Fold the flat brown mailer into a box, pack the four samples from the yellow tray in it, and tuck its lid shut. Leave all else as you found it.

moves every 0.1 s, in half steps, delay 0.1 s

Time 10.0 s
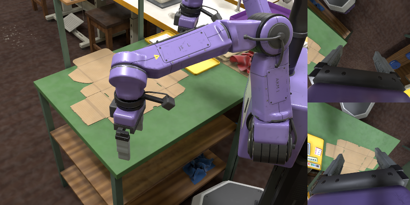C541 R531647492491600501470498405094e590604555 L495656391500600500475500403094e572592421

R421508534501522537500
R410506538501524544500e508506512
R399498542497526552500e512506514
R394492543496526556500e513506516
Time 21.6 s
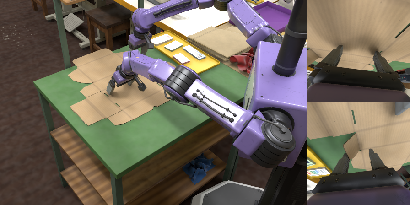C541 R489708571486598516424500435060e576630569 L471719529469588537424500435094e529645440

R497502500500500500460
R497504500500500500480
hold
hold
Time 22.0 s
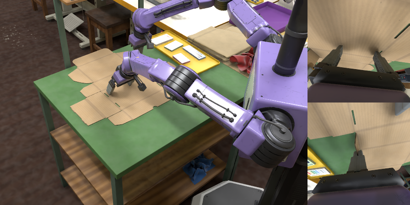C541 R488708571486598516424499435002e576630569 L471719529469588537424500435094e529645440

hold
hold
R489504494500494497500 L504518488497494498500
R477504481501482498500 L508520468498482496500e498472486
R463504466501470498500 L514520447498470496500e499452479
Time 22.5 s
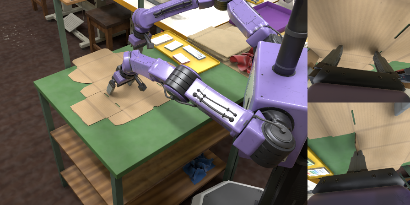C541 R488708571486598516425500434002e576630569 L471719528468588536425500434094e529645440

R458504453500464500500 L516520436498464496500e502446476
R451504446497462500500 L519520431498462496500e505448481
R448502440498458503500 L520520427497460495500e509452482
R449498436498456503500 L522520425498460493500e510458485
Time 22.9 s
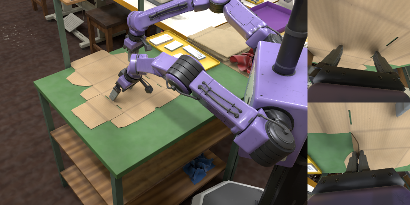C541 R481708563485598513441502419012e569633564 L474719518459587529442500419093e530632436

R451498433498456503500 L523520426496460492500e512464489
R456504437496458502500 L523520429497460495500e513466490
R461506440497460500500 L526520436498460496500e510470490
R501502506500502500500 L496502505500502500500e497504500
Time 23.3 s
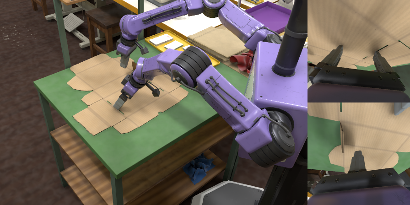C541 R474708552481598509461501408000e565635561 L477719507455587519460500408094e533626434

Le492516504
R515500530
hold
hold
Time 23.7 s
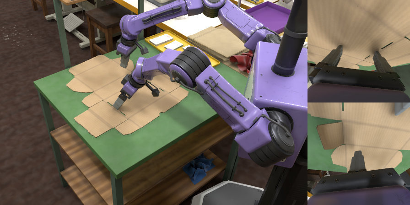C541 R475708554482598510457501410000e565635561 L476719509456587521456500410094e533626434

R519472508500512500540 L506494487500492497500e501492493
R538452520500524500540 L513486474500484497500e503482487
R556452529500536500540 L517486465498476496500e508476486
R562474532500538500540 L520494465500474497500e512478497
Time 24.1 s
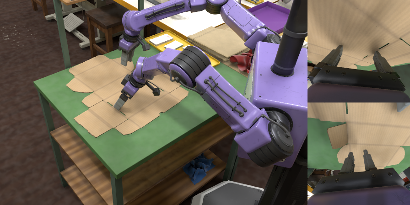C541 R479703556482598511449501414040e568632563 L478718506456588519462500408094e533625433

R557502528498536499532 L513508474500482497500
R544522522498530499500 L506518487
R522538507498520499500 L500522497
R504540495 L498520499e492514501
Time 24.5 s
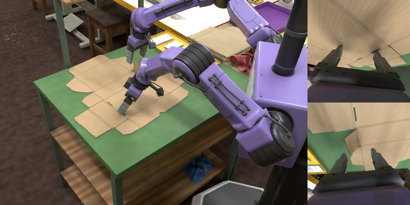C541 R489704561485598514431500428072e576627567 L480719502455588514471500404094e534622433

R496532492 Le490514500
L498516499
hold
L498516499498500499500
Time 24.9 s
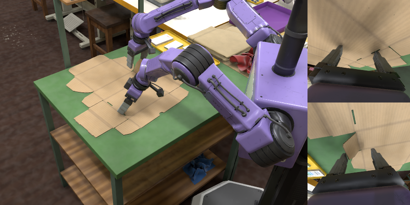C541 R488708560485598515430500429072e575628566 L480720502455588514471501404094e533623432

hold
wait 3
R494502501
hold
R494504501
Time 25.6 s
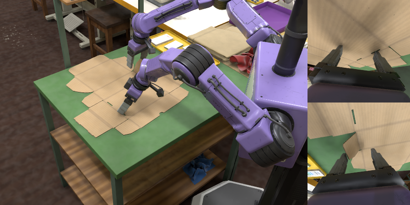C541 R488708560485598515430500428072e574628566 L480720502455588514471501404094e533623432

hold
hold
hold
R497502500500500500460
R497502500500500500460
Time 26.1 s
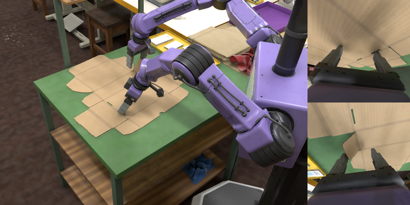C541 R488708560485598515430500428055e574629566 L480720502455588514471501404094e533623432

R497502500500500500460
R499502502500500500468
hold
hold
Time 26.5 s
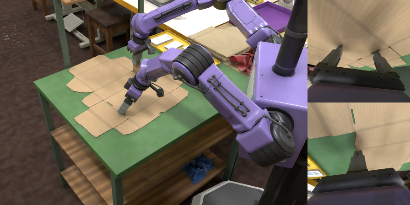C541 R488708560485598514430500428002e574628566 L480720502455588514471501404094e533623432

hold
L500516500
L500514500
L500500500
R498502503 L500486500
R491502498501494498500 L499482502
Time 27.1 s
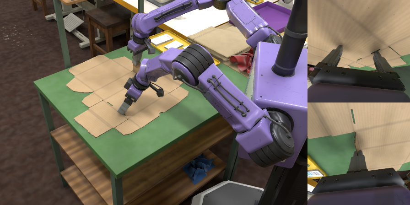C541 R488708560485598514430500428002e575629567 L480719502455588514471500404094e534623432

R482502493501488498500 L497484500
R473502483500478500500
R462502477500472500500 L498498499
R457502471500468500500
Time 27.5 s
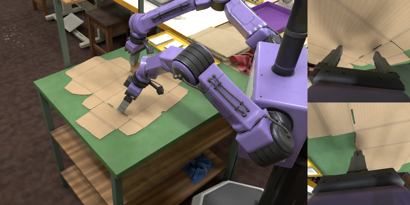C541 R484708559484598513437501422002e573629565 L480717502455589513471500404094e534622431

R455502467500466500500
R456502465499466502500e473524486
R459502465499466502500e473526486
R463502466499468502500 L500504500
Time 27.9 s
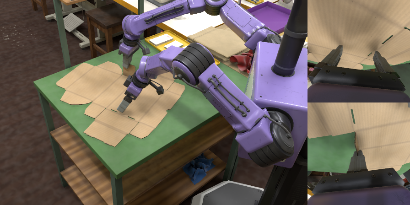C541 R476708553482598510455501411002e567633562 L480717502456589513471500404094e534621431

R468502469500474500500 L500508500
R478502477500480500500 L500514500
R486502486500488500500 L500518500
R493502492 L500522500
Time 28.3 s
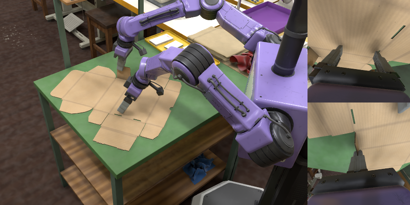C541 R471708547480598507470501405002e562636558 L480719502456589513471500404094e534623432

L500522500
L500520500
hold
hold
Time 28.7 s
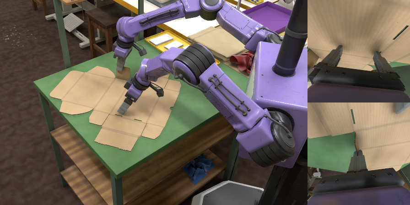C541 R471708547480598507470501404002e562636558 L480720502455588513471500404094e534623433

R514492496500500503505
R532482492501500508500
R548478488501502508500
R555482485499502507505e552470537 L500520500
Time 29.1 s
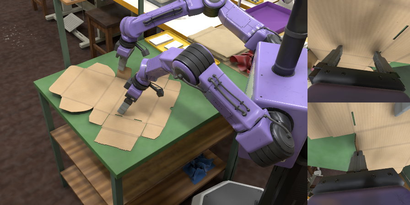C541 R475706546474596509470500405003e567632562 L480720502455588514471500404094e534623433

R554490484502500507500e551476533
R555498483502498507500e549480532
R555506483502498507500
R556514481501498506500
